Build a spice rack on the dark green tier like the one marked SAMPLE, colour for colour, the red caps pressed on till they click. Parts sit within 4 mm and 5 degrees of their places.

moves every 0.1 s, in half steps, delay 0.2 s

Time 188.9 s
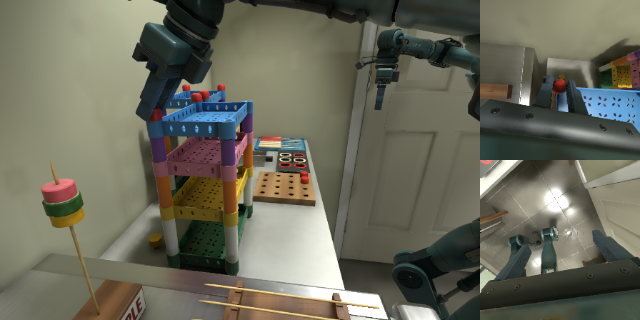C521 R626536474499600500548500588110e696493502 L467516344446582518532500595032e560488297

L502482501
L502468501
L511460504
L527462508
L555476514
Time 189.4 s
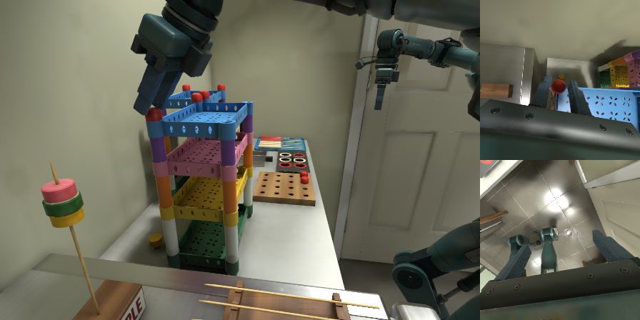C521 R626536474499600500548500588110e696493502 L467511345446582518532500595031e560486298

L581492524
L600500529
L611504535
L613510542
L609520547e514496480
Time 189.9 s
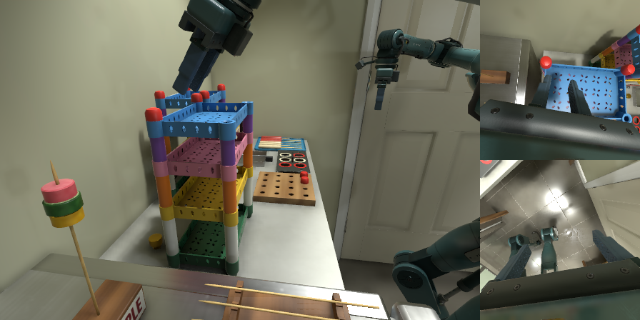C521 R626536474499600500548500588110e696493502 L487507350446582518532500595031e566486287

L599536556
L589550565
L574564572
L561572576
L554576578
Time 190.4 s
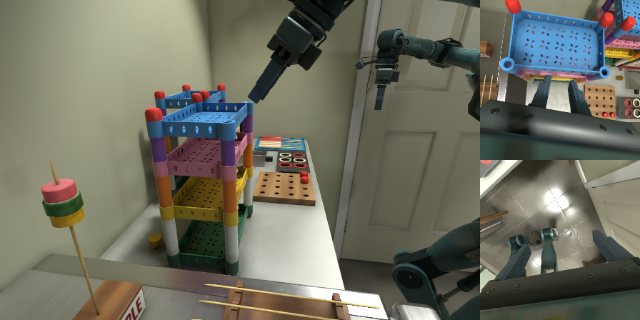C521 R626536474499600500548500588110e696493502 L514516365445582518531500595031e566486286

L552578579
L553578577e471506568
L553578577e472508575
L553578577
L551578576
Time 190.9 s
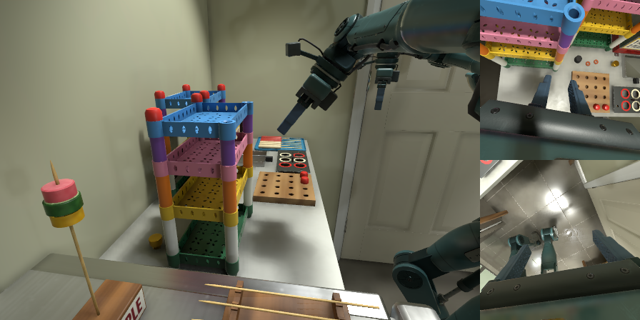C521 R626536474499600500548500588110e696493502 L529537386446582518531500595031e557489304

L551576576
L551576576
L551576576e496534597
L551576576
L548572571
